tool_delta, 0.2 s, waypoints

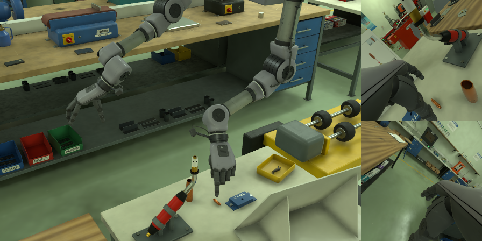R -341 721 1287, -15 99 0, -93 -15 -33, 96, tips 15 -12 123, 26 105 124, 5 106 125, -16 106 122, -40 102 103. L 122 837 1066, 0 100 0, -16 0 99, 55, tips 15 1 125, 25 -95 126, 5 -44 74, -11 -40 66, -27 -37 59. Camera 1685, 0 49 87, 100 0 0

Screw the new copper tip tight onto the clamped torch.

R500500500 L496500506500500530491t500496499i499510494m500500501r500500500l500500500
